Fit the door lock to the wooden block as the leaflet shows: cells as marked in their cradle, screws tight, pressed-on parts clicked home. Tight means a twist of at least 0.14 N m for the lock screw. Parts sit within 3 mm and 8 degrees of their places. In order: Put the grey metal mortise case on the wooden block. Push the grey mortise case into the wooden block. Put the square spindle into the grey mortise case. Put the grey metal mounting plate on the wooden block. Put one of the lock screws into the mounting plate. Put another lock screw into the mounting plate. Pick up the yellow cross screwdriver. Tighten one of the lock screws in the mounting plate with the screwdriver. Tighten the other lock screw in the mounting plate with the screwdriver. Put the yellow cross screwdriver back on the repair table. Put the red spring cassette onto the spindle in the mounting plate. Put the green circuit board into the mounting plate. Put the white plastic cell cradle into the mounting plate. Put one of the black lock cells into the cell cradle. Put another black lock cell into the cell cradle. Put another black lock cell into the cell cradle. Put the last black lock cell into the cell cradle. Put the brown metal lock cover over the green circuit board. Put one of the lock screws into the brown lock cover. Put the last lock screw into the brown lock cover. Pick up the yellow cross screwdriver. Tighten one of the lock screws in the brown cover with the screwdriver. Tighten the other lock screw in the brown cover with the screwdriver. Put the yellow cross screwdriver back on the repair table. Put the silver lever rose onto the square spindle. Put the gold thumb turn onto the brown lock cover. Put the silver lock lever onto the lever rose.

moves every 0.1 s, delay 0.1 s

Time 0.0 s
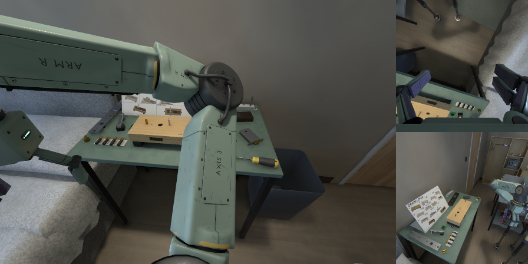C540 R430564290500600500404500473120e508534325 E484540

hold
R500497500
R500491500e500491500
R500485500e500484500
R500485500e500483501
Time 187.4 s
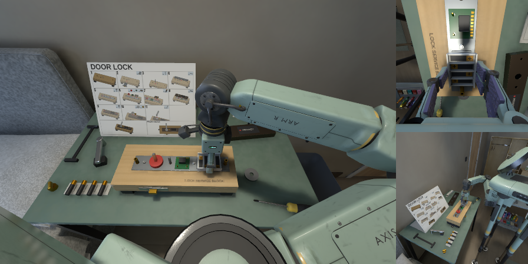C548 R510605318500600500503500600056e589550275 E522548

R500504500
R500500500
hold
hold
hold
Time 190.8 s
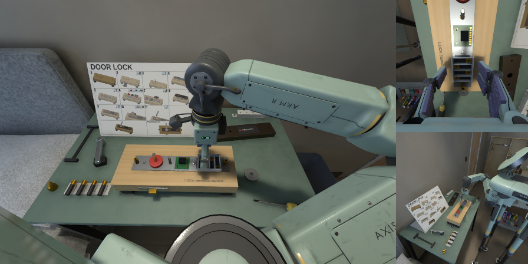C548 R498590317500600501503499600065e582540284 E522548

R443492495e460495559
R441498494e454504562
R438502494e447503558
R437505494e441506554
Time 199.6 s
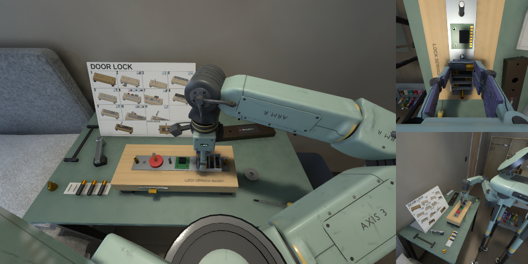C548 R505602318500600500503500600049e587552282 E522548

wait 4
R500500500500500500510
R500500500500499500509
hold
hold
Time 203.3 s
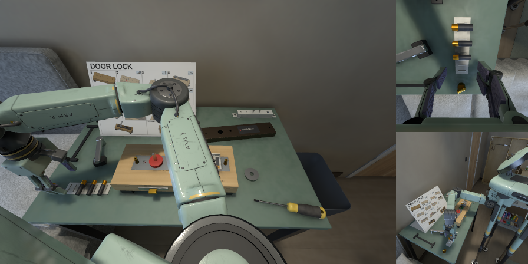C548 R397613306501600499498499400064e483562334 E522548

hold
R501501500
R504505500
R507510500500501501500
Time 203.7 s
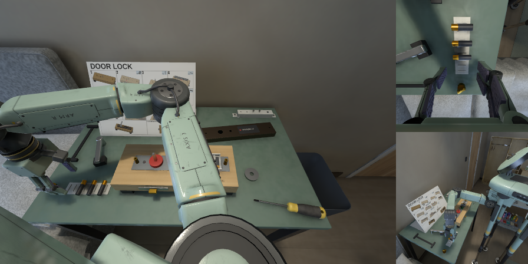C548 R398614306500600499497499400064e483562334 E522548

R506517500
R504522500
R502521499
R501515500
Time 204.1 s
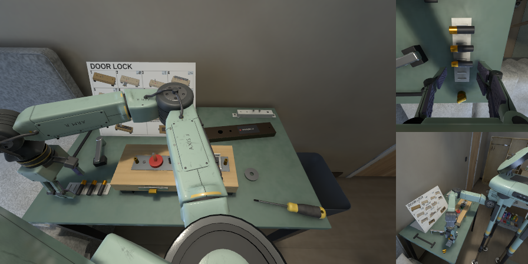C548 R400622306500600499497499400064e486566335 E522548

R501509500
hold
R500500500501500500500
R500499500501500500460
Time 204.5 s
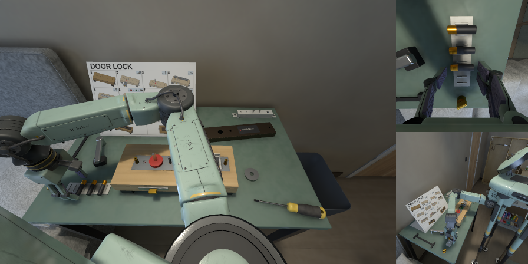C548 R400624306500600500497500400064e486567335 E522548

R500500500500500500460
R500500500500500500460
R500500500500500500460
R500500500500500500460
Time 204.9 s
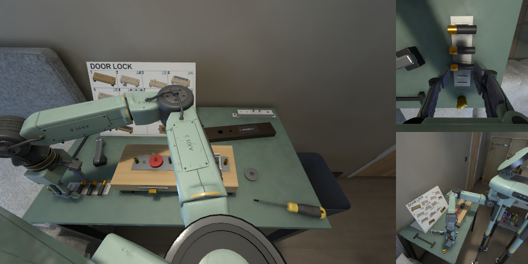C548 R400624306500600500497500400050e486567335 E522548

R500500500500500500490
R500500500500500500490
R500500500500500500490
hold
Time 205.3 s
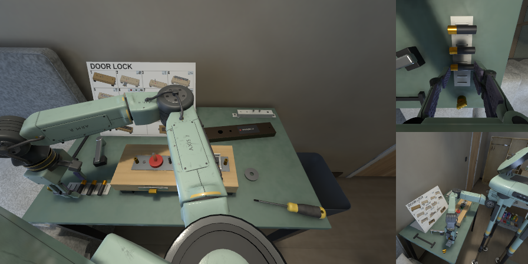C548 R400624306500600500497500400049e486567335 E522548

hold
R500491500
R500480500
R505467501500505500500
R513460501500511500500
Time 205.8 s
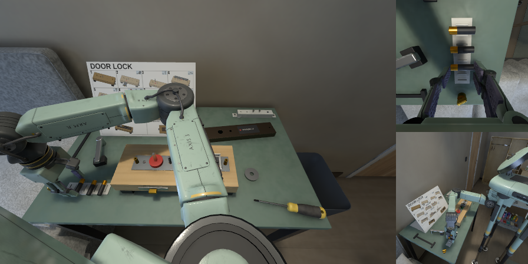C548 R401616306499600500494500400049e487563335 E522548

R525460502500520500500
R536465504499529499500
R545471506499537499500
R550476506499542499500
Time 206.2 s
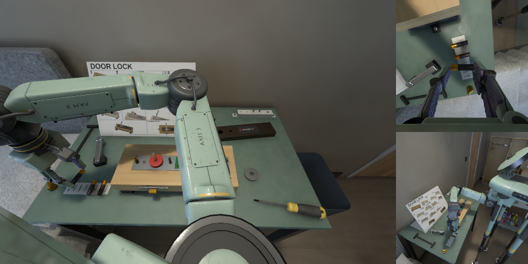C548 R415601308499600500455500411049e501553335 E522548

R554480506499545499500
R555484506499545499500
R557486506499547499500
R557488506499547499500
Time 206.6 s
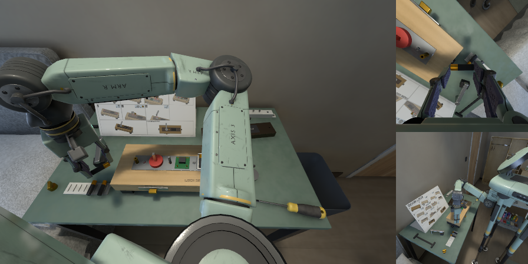C548 R439593310499600500409499459049e526546331 E522548

R558490507499548499500
R558491507499548499500
R556491506499547499500
R557491506499548499500
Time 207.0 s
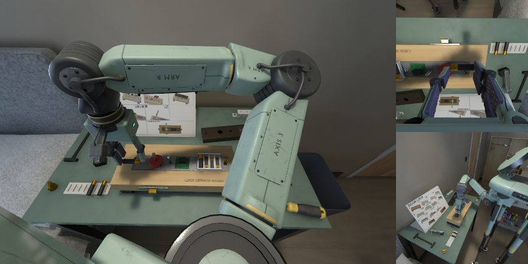C548 R461589313499600500402499520049e554540316 E522548

R557491506499547499500
R556491506499546500500
R557491506500547500500
R555494506500546499500
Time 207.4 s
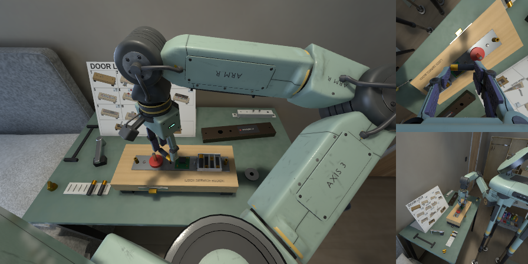C548 R485585315498600501439499579049e576538292 E522548

R551501506499542499500
R545509505499538499500
R531519504500525499500
R518525502500514499500e511513487
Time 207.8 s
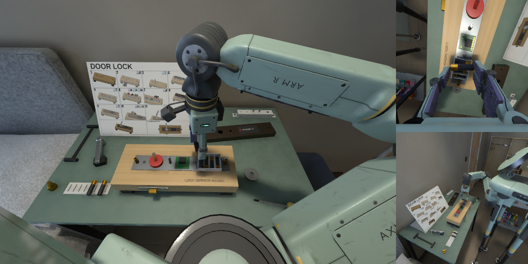C548 R507588317499600500497500600049e585539273 E522548

R508525501500507500500e509522502
R502520501e506518506
R500512500e502509504
hold
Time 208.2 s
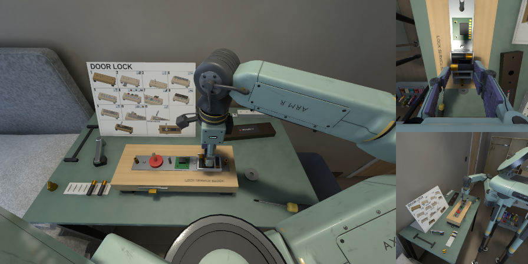C548 R509597317499600500503500600049e588546274 E522548

hold
hold
hold
R500501500
R500502500500500499500
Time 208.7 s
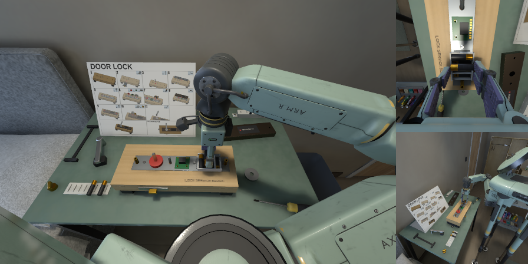C548 R509597317499600500503500600049e588546274 E522548

R500504500
R500505500
R500505500
R500505500
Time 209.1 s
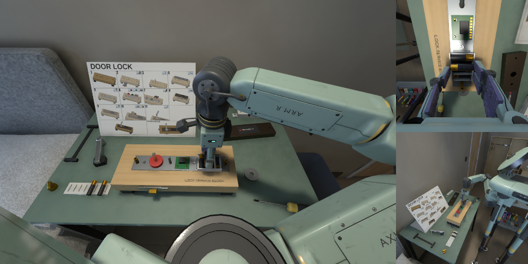C548 R509599317500600500503500600049e588546274 E522548

R500506500
R500506500
R500505500
R500505500
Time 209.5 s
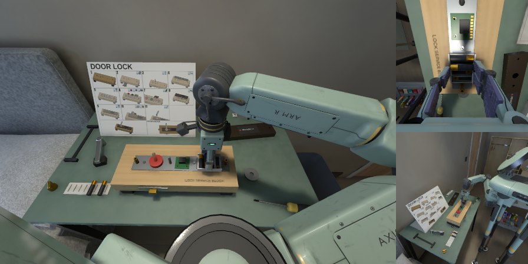C548 R509602317500600500503500600049e588547275 E522548

R500505500
R500505500
R500500500
hold
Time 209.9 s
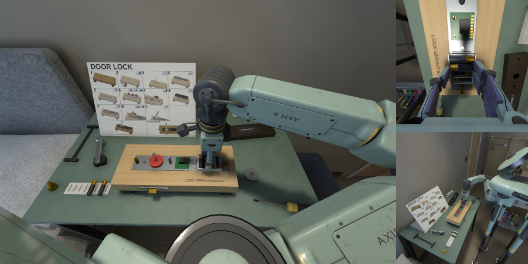C548 R509602317500600500503500600049e588547275 E522548

hold
hold
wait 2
R500500500500500500510
R500500500500501500509
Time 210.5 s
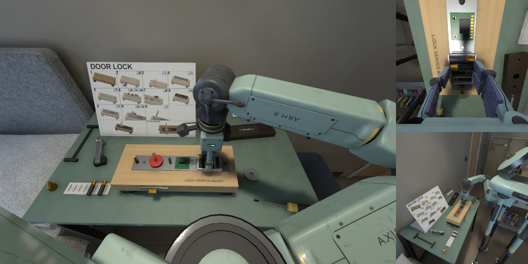C548 R509602317500600500503500600049e588547275 E522548

hold
R500500500500500500500
hold
hold
R500491500
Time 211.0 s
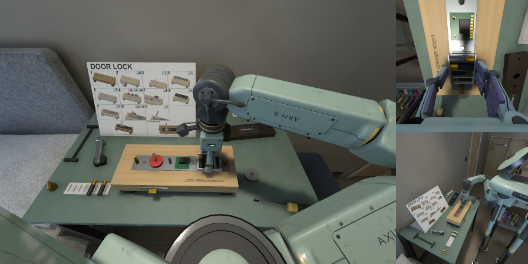C548 R509602317500600500503500600058e588547275 E522548

R497480500
R486470499
R474467497
R461475495e477481533
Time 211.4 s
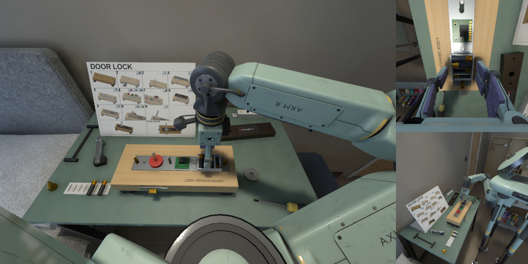C548 R505592317500600500503500600058e584540278 E522548

R450484493e470489549
R443494493e463497559
R441500493e456505563
R440505492e450506559
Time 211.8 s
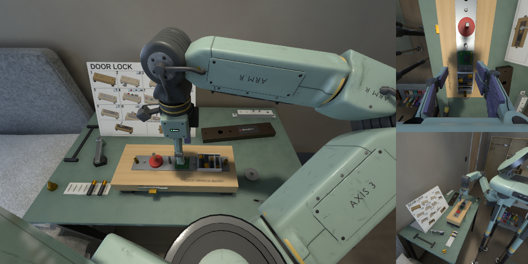C548 R483586314501600500503500600058e568538302 E522548

R440508492500500501506e445504552
R439510492e440508548
R438511492e436507540
R438512492e433512535
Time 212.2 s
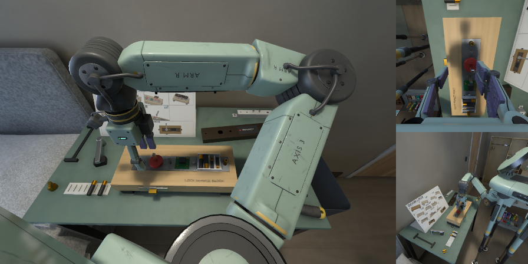C548 R457590311501600500503500600058e542540323 E522548

R438512492e433512528
R441513492e438505517
R444515493
R452519494
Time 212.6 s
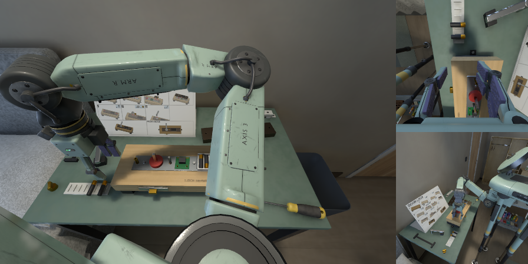C548 R428596307501600500503500600064e514542331 E522548

R462524496
R474529498
R485530499500499501500
R494526500
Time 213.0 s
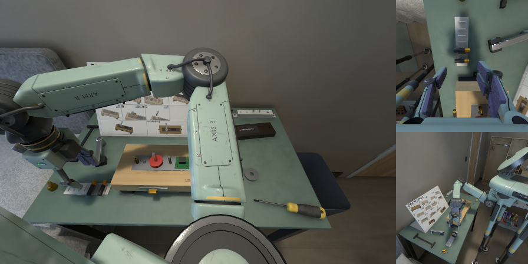C548 R416606306501600500503500600064e501546333 E522548

R499521501
R501512501
hold
R500501500
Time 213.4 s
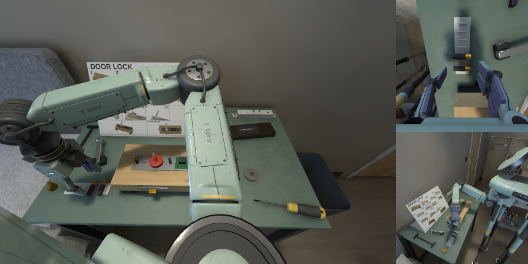C548 R415613306500600500503500600064e501549334 E522548

hold
R500500500
hold
R498502501
R494507501500501500500
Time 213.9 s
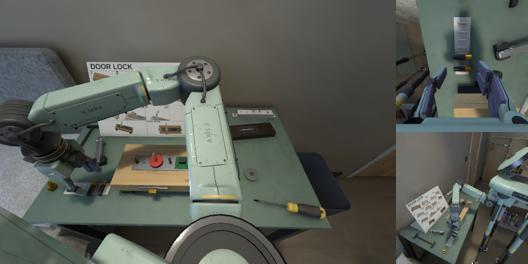C548 R415613306500600500503500600064e501549334 E522548

R493514500
R494520500
R496521500
R499519501
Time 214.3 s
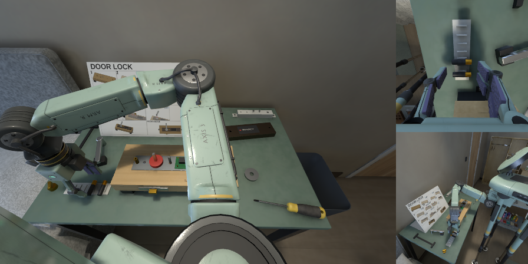C548 R412621306500600500503500600064e497552335 E522548

R500512500
R500505500
hold
hold
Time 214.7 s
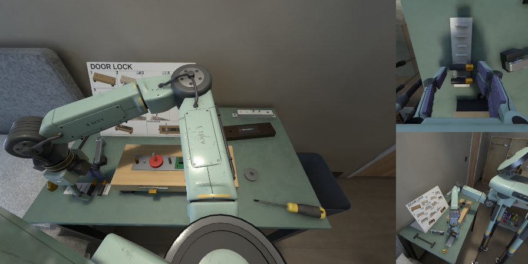C548 R412625306500600500503500600064e497554335 E522548

R500500500500500500460
R500500500500500500460
R500500500500500500460
R500499500500500500460
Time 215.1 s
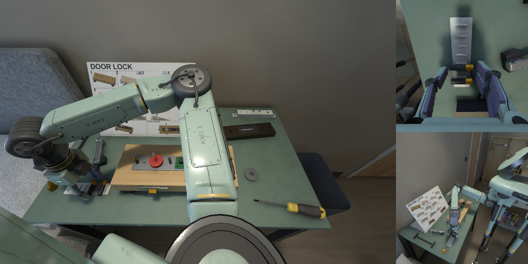C548 R412625306500600500503500600054e497554335 E522548

R500499500500500500460
R500500500500500500490
R500500500500500500490
R500500500500500500490
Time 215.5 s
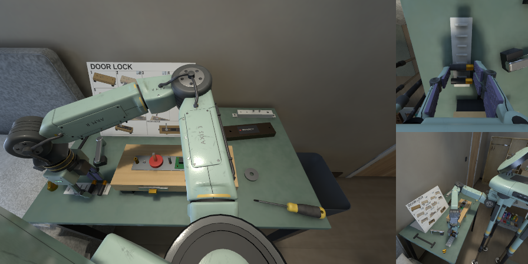C548 R412624306500600500503500600049e497554335 E522548

hold
hold
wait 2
R500490500
R501479500
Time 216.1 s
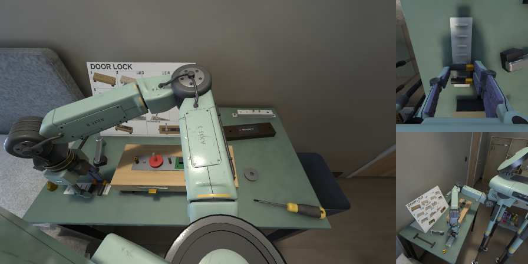C548 R412623306500600500503500600049e498553335 E522548

R504466501
R510457501
R521454502
R532458503e533484495
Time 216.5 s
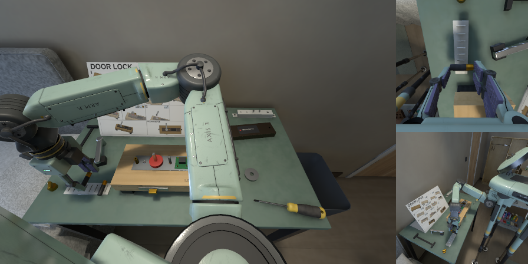C548 R417606306499600500503500600049e504545333 E522548

R542465505e543490495
R549472506e549494494
R553478507e553498491
R558482507e558503488
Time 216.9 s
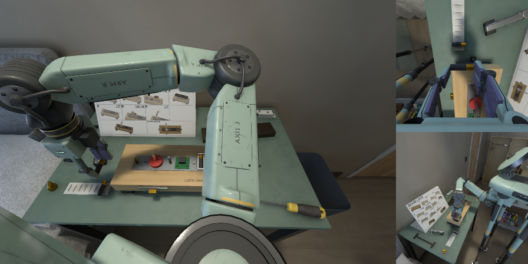C548 R437592309499600501503499600049e525542330 E522548

R560487507e558508485
R561489507e559512481
R562491507e559515476
R564493507e562506463
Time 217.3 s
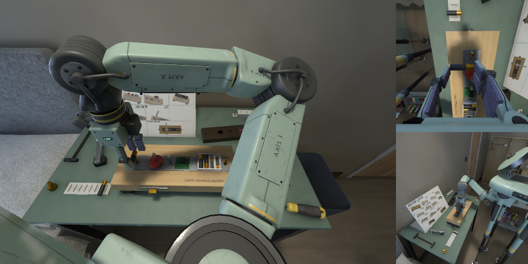C548 R463587312499600500503500600049e551547321 E522548

R565494508e563500452
R564493508e559497443
R562494507e551497439
R562495507e544499437
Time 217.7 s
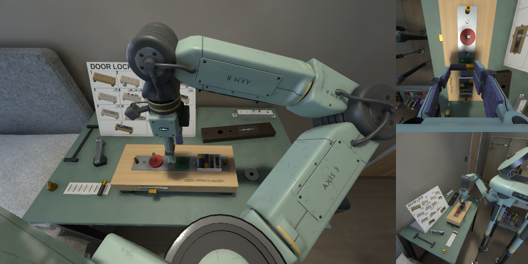C548 R491584315499600500503500600049e577547298 E522548

R557502506e536503441
R547511506e526501447
R533520504e517505463
R520526502e511512480
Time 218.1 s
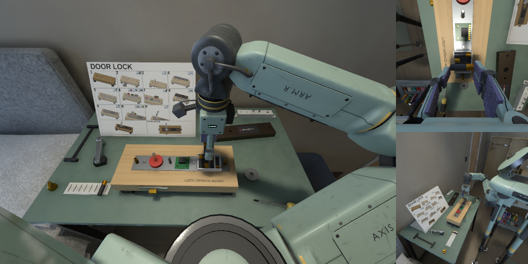C548 R512590317500600500503500600049e589549276 E522548

R510527502e507514492
R503520501e504512499
R500511500e502507500
hold
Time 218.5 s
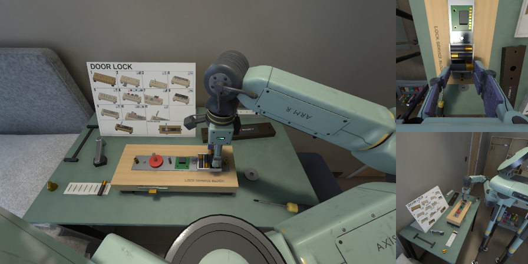C548 R514597317500600500503500600049e591554274 E522548

hold
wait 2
R500501500
R500502500
R500504499
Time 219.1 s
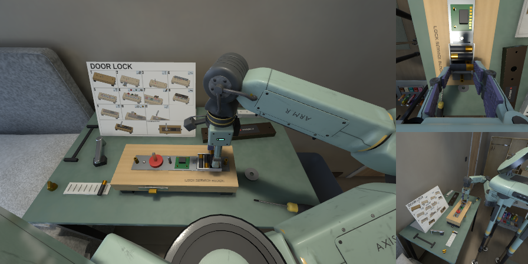C548 R514597318500600500503500600049e591554274 E522548

R500505499
R500505500
R500505500
R499506500
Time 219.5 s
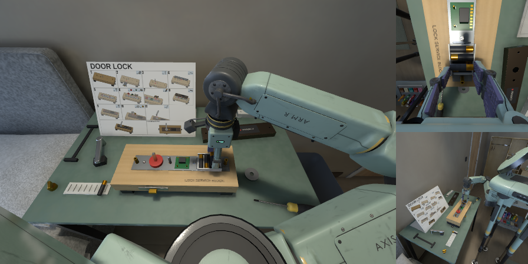C548 R514600317500600500503500600049e591555274 E522548

R500506500
R500505500
R500505500
R500505500
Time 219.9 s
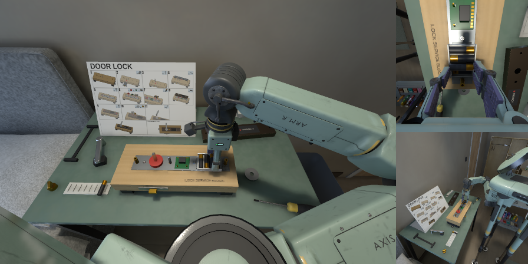C548 R514602317500600500503500600049e591556274 E522548

R500505500
R500500500
hold
hold
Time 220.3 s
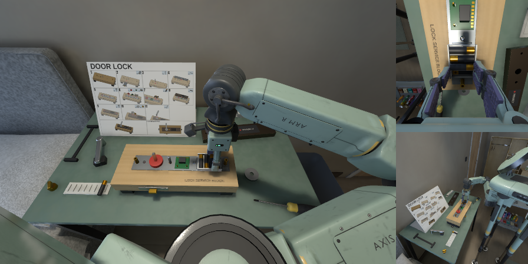C548 R514602317500600500503500600049e591556274 E522548

hold
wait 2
R500500500500500500510
R500500500500500500509
hold
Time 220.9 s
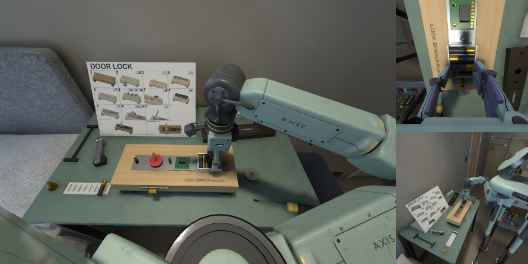C548 R514602317500600500503500600056e591556274 E522548

hold
hold
hold
R500490500
R498480500500498500500
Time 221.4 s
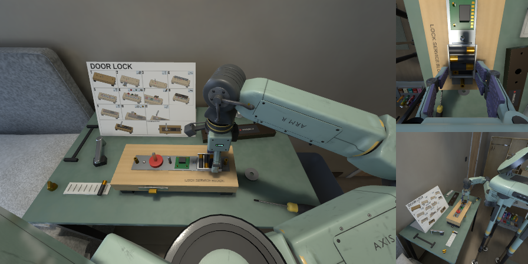C548 R514600317500600500503500600058e591555274 E522548

R487471499500488500500
R474469497500476500500e486483526
R460478496500464500500e478476534
R451489494500455500500e472482545
